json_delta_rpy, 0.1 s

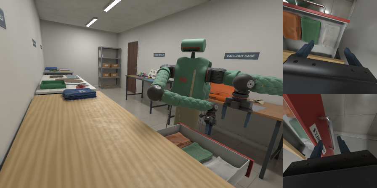R 405 245 761, 53 1 -84, -79 36 -49, 47. L 643 345 983, 0 -1 -100, 47 88 0, 100. Base. Camera 1466 208 1264, -86 -45 -24, -48 88 6

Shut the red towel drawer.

{"right": {"position": {"x": -1.3, "y": 2.0, "z": -3.4}, "rotation": {"roll": 0.8, "pitch": -0.7, "yaw": -0.5}, "grip": 0.40}, "left": {"position": {"x": -0.5, "y": 0.5, "z": 1.0}}}
